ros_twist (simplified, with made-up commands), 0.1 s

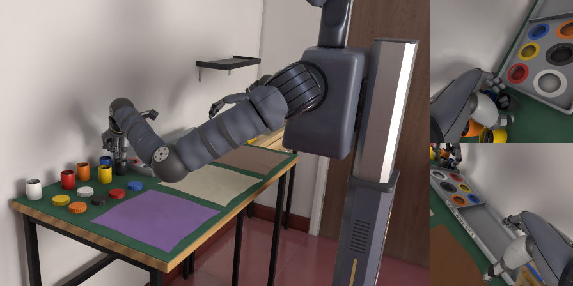R 496 -283 122, 27 12 -96, 87 41 29, 96, tips 15 -12 123, 21 106 124, 4 106 125, -13 107 122, -28 104 102. L 652 153 52, 0 0 -100, -81 58 0, 53, tips 15 -13 125, 24 -81 125, 6 -81 126, -10 -40 66, -22 -39 59. Base. Camera -226 1129 541, 45 -84 -31, -87 -49 5

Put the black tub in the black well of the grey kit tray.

right_twist: {linear: {x: 0.000, y: 0.000, z: 0.000}, angular: {x: 0.00, y: 0.00, z: 0.00}}
right_gripper: {position: 0.096}
right_thumb: {thumb_x: 0.000, thumb_y: 0.000, thumb_z: 0.000}
right_index: {index_x: 0.000, index_y: 0.000, index_z: 0.000}
right_middle: {middle_x: 0.000, middle_y: 0.000, middle_z: 0.000}
right_ring: {ring_x: 0.000, ring_y: 0.000, ring_z: 0.000}
right_little: {little_x: 0.000, little_y: 0.000, little_z: 0.000}
left_twist: {linear: {x: 0.001, y: -0.002, z: -0.025}, angular: {x: 0.00, y: 0.00, z: 0.00}}
left_gripper: {position: 0.053}
left_thumb: {thumb_x: 0.000, thumb_y: 0.000, thumb_z: 0.000}
left_index: {index_x: 0.000, index_y: 0.000, index_z: 0.000}
left_middle: {middle_x: 0.000, middle_y: 0.000, middle_z: 0.000}
left_ring: {ring_x: 0.000, ring_y: 0.000, ring_z: 0.000}
left_little: {little_x: 0.000, little_y: 0.000, little_z: 0.000}
cmd_vel: {linear: {x: 0.000, y: 0.000}, angular: {z: 0.00}}
